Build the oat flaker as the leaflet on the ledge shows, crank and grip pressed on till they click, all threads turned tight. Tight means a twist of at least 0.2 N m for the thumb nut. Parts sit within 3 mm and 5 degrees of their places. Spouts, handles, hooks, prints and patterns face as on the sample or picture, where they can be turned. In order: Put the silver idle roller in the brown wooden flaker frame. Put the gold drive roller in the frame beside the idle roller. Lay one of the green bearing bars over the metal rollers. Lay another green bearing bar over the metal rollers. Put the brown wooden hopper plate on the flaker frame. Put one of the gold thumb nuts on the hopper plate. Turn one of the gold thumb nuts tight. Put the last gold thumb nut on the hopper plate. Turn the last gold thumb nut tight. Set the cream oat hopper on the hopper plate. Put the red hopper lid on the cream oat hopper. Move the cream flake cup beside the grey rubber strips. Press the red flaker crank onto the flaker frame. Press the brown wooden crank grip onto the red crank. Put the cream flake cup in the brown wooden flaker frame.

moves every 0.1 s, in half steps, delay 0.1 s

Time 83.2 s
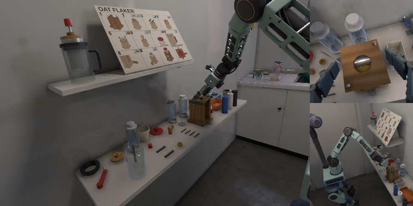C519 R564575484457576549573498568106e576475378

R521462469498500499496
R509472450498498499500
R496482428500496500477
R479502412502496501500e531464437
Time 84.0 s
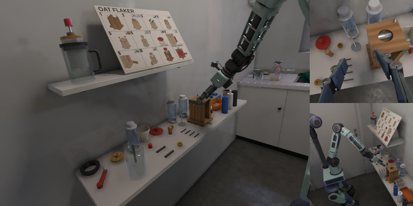C519 R560571457455575548571498570068e589461357

R444548420498494499480e473506470
R441552421498494499500e457514472
R442552423497494501488e447522471
R441554425497492501500
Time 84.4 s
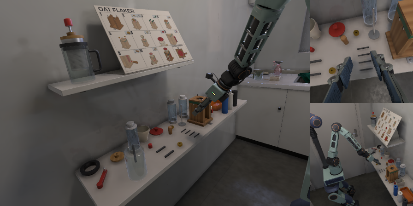C519 R547581438453576546568498573042e584461350

R441556427497492501500
R442556434497492501500
R447556443498492499500
R460548460498492499500
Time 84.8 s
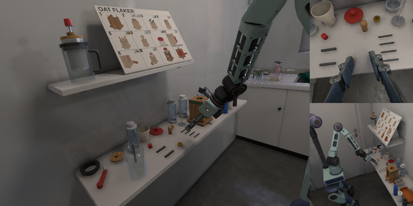C519 R534594422450576542564500577038e570469342

R470536477
R486518492
R494504498
hold
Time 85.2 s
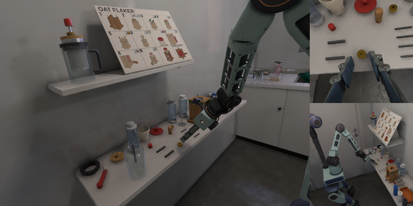C519 R527602417449576539561500579038e561476339

hold
R491512507502498501500
R482524512
R479532515
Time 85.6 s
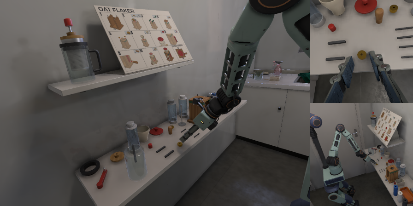C519 R526602417448576539560500580038e560477339

R481530516
R482526514
R483522510
R488518508
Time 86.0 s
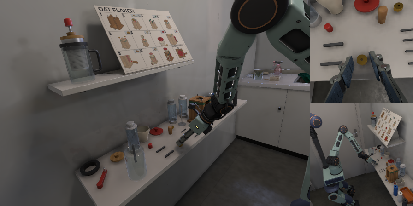C519 R521609421448576539560500580038e553485342

R491514505
R497508503
R499502502
hold
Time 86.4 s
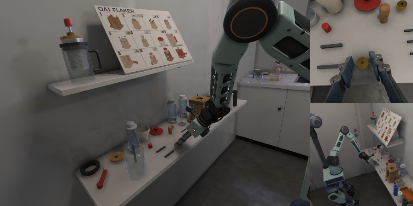C519 R519612422448576539560500580038e551488343

R500500500500500500479
hold
hold
hold
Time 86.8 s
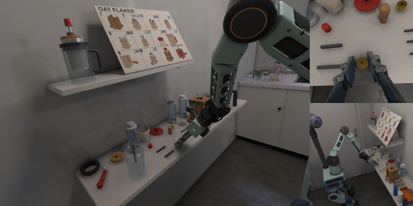C519 R519612422448576539560500580024e551488343

hold
hold
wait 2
R503482499
R508462497
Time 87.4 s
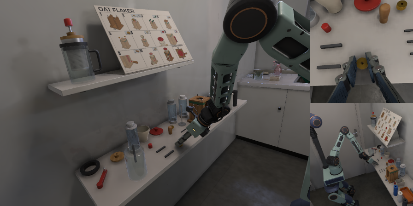C519 R520612422448576539560500580023e551488343

R521450489
R536446491e549446489
R545442516
R550440548
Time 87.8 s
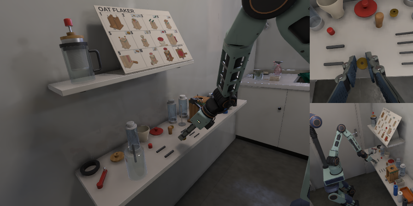C519 R525600421448576540560500580023e559478341

R551438567500500500500
R547432572
R545430571
R542430573e560470523
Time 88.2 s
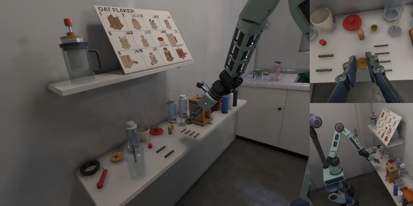C519 R537586435448576540560500580023e574467350

R545432576e546480520
R546436574e532488521
R552444576e518496526
R557452578501500498500e505506532
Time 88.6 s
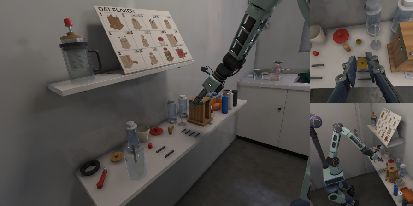C519 R547571451448576540560499580023e585462356

R559462579e495514541
R558476572
R546490557
R530502538
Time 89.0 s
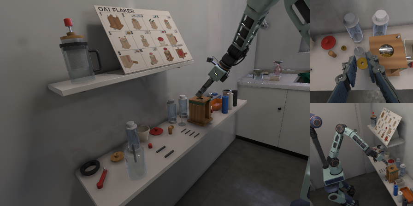C519 R561564468449576540560499580023e585464365

R514504518
R502502505
hold
hold
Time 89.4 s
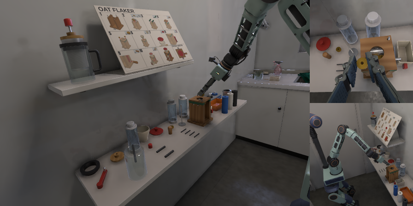C519 R564565471449576540560498580023e584466369

hold
hold
R500504500
R500510500
R500512500498500499500
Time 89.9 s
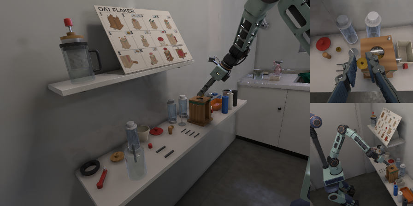C519 R563565471449576540560498580023e584466370

R498512499
R498510499
R500510500
R500510500
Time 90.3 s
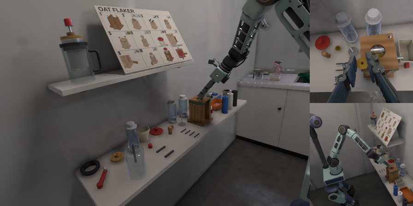C519 R563568471449577539560499580023e583467371

R500510500
R501508498
R501510498
R500512500
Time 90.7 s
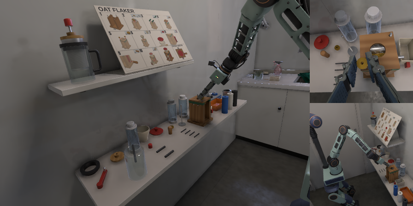C519 R563570471449577540560499580023e583468372

R500498500
R500490500
hold
hold
